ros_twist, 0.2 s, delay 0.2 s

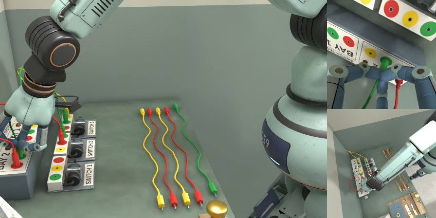R 651 48 89, 41 -17 -90, 14 98 -12, 1, tips 0 -10 132, 5 3 130, -9 7 133. Base. Camera 455 749 483, -14 -90 -42, -99 15 0

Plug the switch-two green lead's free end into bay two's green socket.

twist: {linear: {x: -0.004, y: 0.005, z: 0.023}, angular: {x: 0.01, y: 0.02, z: 0.00}}
gripper: {position: 0.013}
thumb: {thumb_x: 0.000, thumb_y: -0.059, thumb_z: 0.026}
index: {index_x: 0.061, index_y: 0.036, index_z: 0.032}
middle: {middle_x: -0.059, middle_y: 0.036, middle_z: 0.035}
cmd_vel: {linear: {x: 0.000, y: 0.000}, angular: {z: 0.00}}
